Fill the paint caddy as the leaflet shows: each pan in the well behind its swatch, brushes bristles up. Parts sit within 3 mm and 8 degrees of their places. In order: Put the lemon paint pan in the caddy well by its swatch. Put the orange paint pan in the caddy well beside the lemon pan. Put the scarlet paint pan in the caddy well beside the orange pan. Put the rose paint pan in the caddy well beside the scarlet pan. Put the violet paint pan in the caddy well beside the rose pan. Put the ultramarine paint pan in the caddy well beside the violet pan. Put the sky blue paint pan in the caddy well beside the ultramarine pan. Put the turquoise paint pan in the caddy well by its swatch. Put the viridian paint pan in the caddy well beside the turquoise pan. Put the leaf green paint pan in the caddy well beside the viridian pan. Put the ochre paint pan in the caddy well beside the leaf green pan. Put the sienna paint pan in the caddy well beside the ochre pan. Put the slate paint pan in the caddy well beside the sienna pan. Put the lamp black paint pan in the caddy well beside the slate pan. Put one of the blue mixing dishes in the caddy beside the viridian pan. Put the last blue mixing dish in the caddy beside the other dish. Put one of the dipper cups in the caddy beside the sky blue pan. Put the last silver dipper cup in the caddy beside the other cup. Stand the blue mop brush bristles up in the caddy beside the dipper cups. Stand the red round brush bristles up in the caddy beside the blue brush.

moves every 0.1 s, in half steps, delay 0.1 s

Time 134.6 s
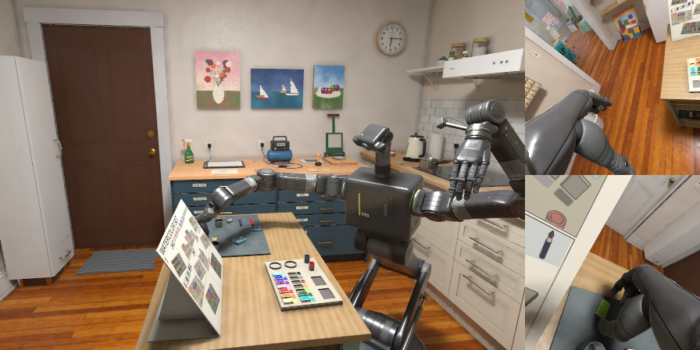C513 R434647557500600500401500515028t515517624i515576626m506544574r490540566l479540559e507594617 L634559454500600500568500574096t515512623i521394624m504394625r487393622l472396602e700571467

hold
R504498500
hold
hold
hold
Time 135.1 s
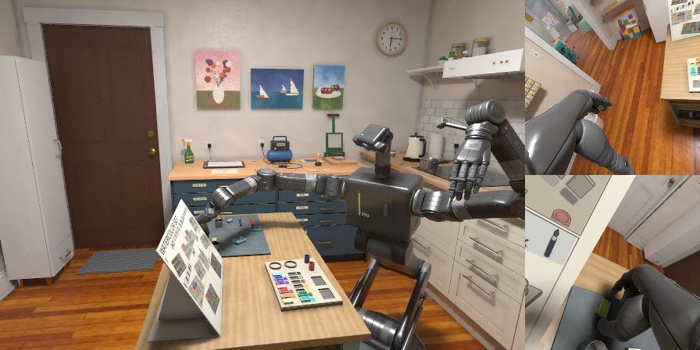C513 R434647557500600500401500515028t515517624i515576626m506544574r490540566l479540559e507594617 L634559454500600500568500574096t515512623i521394624m504394625r487393622l472396602e700571467

R502514501500502500500t500506500i500494500e500498494
R501528503500504500500t500511500i500489500
R503528503t500504499i500496499m500500499
R503514503t500501500i500498500m499500500
Rt500503500i500497500
Rt500503500
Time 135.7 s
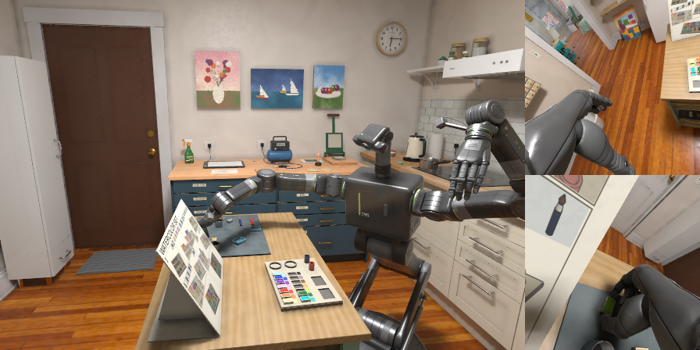C513 R435652557500600500401500516018t515523624i515570625m506544574r490540566l479540559e507595617 L634559454500600500568500574096t515512623i521394624m504394625r487393622l472396602e700571467

Rt500504500
Rt500504499i500495499m501500500
Rt501509498i501489497m501500497r500500497l500500498
R502492501t502514497i502485496
R504470500t501513497i502487496m500500497r500500497l500500497
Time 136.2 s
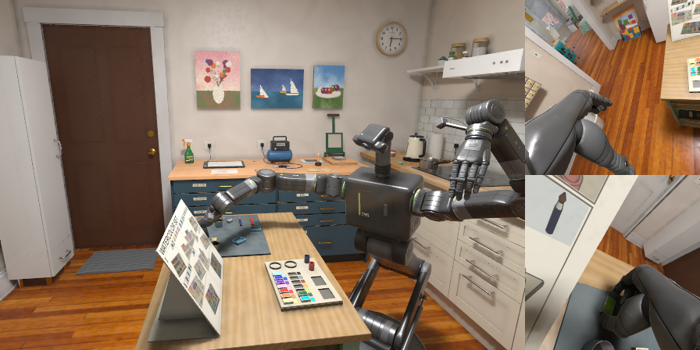C513 R435652557500600500401500516014t515526624i515567625m507544573r490540565l479540558e507595617 L634559454500600500568500574096t515512623i521394624m504394625r487393622l472396602e700571467

R513442494t501515496i502486496m500500497r500500497
R536422484499498502500t501514496m500500497r500500497l501501498
R562420468499496502500t501513497i502487497m500500497r500500497l501501498
R587442456497494501500m500500497r500500497l500501498e504472512
R602468445497492501500e502482505
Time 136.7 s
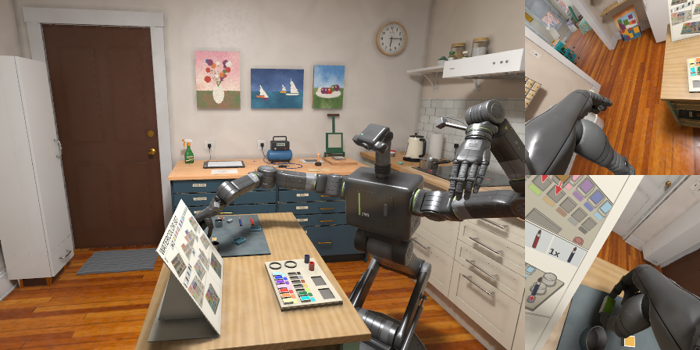C513 R442638553499600499401499515014t515526624i515566625m507544568r490540560l479540555e508591619 L634559454500600500568500574096t515512623i521394624m504394625r487393622l472396602e700571467

R607490438497490501500t501512497i501488496m500500497r500501497l500500498e501490496
R607496432497490501500t501511498i501489497m500500497l500501498e500492478
R604496428496490500500t501510498i501490498e501488470
R603500426496490500500m500501498r499501499l500501498
R599498424496490500500i501491498
